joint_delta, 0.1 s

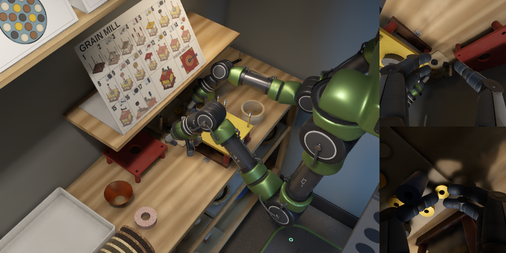R joints -8 23 67 29 -62 131, 647 -90 13, 0 0 -100, -65 -76 0, 9, tips 0 -15 129, 12 15 131, -12 7 130. L joints -4 2 125 -17 -85 -129, 537 189 191, 25 -26 -93, 71 70 0, 38, tips 0 28 146, 12 -27 146, -12 -27 147. Torso joints 680. Base. Camera -57 991 1427, 38 -53 -76, -81 -59 1

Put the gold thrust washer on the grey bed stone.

R512474552510486501491t500503499i500497499m500500500 L500500501500500500495t500497499i500502500m500502500 B500500500
